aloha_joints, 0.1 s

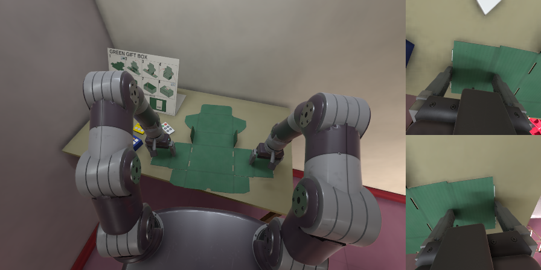R joints 8 17 41 97 5 25 -12, 407 -228 15, 1 4 -100, -1 -100 -4, 94. L joints 9 30 19 108 6 23 -16, 414 237 16, -1 -4 -100, -2 -100 4, 94. Torso joints 639. Base. Head 6 53. Camera 17 7 707, 60 6 -80, 10 -100 0
[0.161, 0.528, 0.338, 1.882, 0.105, 0.410, -0.274, 1.00, 0.138, 0.300, 0.711, 1.689, 0.092, 0.439, -0.208, 1.00, 0.639, 0.000, 0.000, 0.000, 0.098, 0.921]

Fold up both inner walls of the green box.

[0.157, 0.514, 0.336, 1.887, 0.154, 0.425, -0.315, 1.00, 0.131, 0.287, 0.708, 1.693, 0.139, 0.456, -0.243, 1.00, 0.639, 0.000, 0.000, 0.000, 0.098, 0.921]
